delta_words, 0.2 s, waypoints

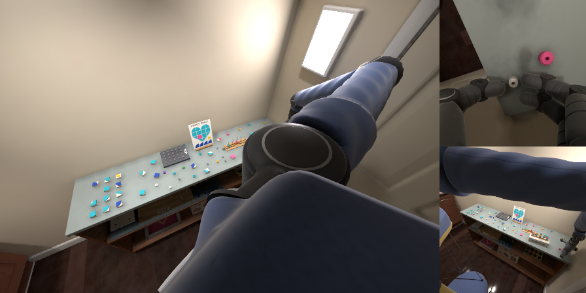R 502 856 837, 0 100 0, -6 0 100, 21, tips 0 -23 159, 15 20 160, -15 21 160. Base. Head -58 48. Camera 879, 0 75 66, 100 0 0

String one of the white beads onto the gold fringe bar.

R down 20 near 2 tipaway 0 close 1t500499500i500500500m500500500 B500501500
